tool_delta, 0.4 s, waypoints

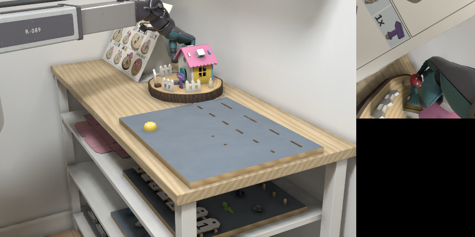R 11 433 1680, 17 97 -19, 76 0 65, 11, tips 17 25 103, 17 70 105, 7 33 71, -8 29 64, -17 31 58. Base. Camera 505, -1 36 93, 100 3 0

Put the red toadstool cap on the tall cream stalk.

R501500505500500500489t503521492i504481490m500500500r499500499l501500500 B500500500
